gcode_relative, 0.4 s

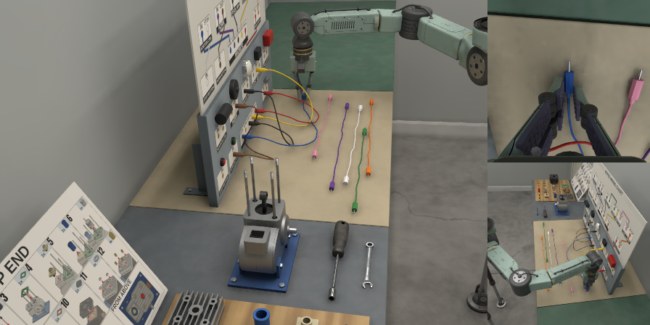R 774 -226 20, 0 -1 -100, -100 -5 0, 11. Base. Camera 513 1501 812, 24 -82 -52, -97 -23 -8

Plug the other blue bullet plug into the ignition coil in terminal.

G91 G1 X-18.2 Y14.0 Z36.1 A-0.6 B-0.1 C2.2 S0.0
